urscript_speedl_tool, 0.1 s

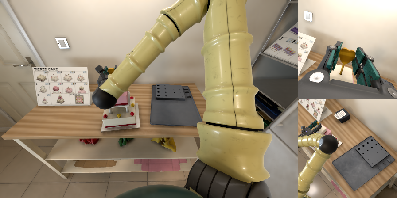R -196 259 562, -15 1 99, 99 -2 15, 39. Base. Head -37 38. Camera 616, 0 62 79, 100 0 0

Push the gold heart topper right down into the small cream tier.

speedl(in_tool([-0.080, 0.004, 0.003, 0.00, 0.00, 0.00]), a=5)
rq_move(254)
set_base([0.000, 0.000, 0.00])
set_head([0.00, 0.00])
